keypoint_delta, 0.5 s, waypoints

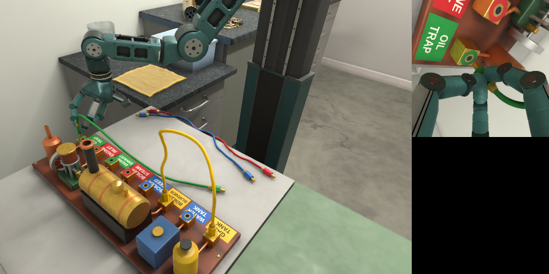R -346 491 673, -40 78 -49, -47 -63 -62, 2, tips 0 0 144, 12 7 150, -12 7 150. Base. Camera 581, 3 61 80, 100 -5 0

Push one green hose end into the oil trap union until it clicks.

R500500500509511510493491490t500499501i463484467m536486469 B500500500
